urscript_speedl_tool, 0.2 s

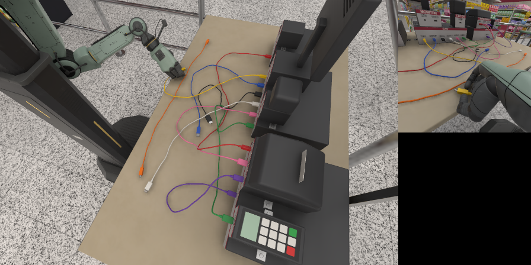R -117 681 700, 44 88 17, 38 -1 -92, 8, tips 22 37 128, 23 77 130, 8 53 89, -13 48 79. Base. Camera 679, -4 89 46, 100 5 0

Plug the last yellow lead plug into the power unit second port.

speedl(in_tool([-0.004, -0.001, 0.012, 0.00, 0.00, 0.00]), a=5)
rq_move(236)
set_thumb([0.000, 0.000, 0.000])
set_index([-0.004, -0.006, 0.001])
set_middle([0.000, 0.000, 0.000])
set_ring([0.000, 0.000, 0.000])
set_base([0.000, 0.000, 0.00])
